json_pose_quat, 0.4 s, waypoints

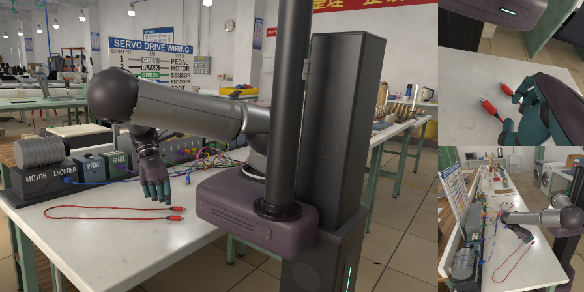R 319 100 31, -9 -16 -98, -87 49 0, 15, tips 17 26 106, 17 68 108, 7 43 74, -10 40 66, -21 39 59. Base. Camera -305 611 403, 63 -74 -25, -75 -66 4
{"arm": {"position": [0.319, 0.100, 0.031], "rotation": [0.078, 0.502, -0.860, 0.046], "gripper": 0.015, "thumb": [0.017, 0.026, 0.106], "index": [0.017, 0.068, 0.108], "middle": [0.007, 0.043, 0.074], "ring": [-0.010, 0.040, 0.066], "little": [-0.021, 0.039, 0.059]}, "base": [0.000, 0.000, 0.000]}

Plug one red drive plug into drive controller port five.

{"arm": {"position": [0.314, 0.093, 0.024], "rotation": [0.076, 0.507, -0.857, 0.046], "gripper": 0.016, "index": [0.017, 0.069, 0.108], "middle": [0.007, 0.044, 0.073], "ring": [-0.010, 0.041, 0.065], "little": [-0.021, 0.039, 0.060]}}
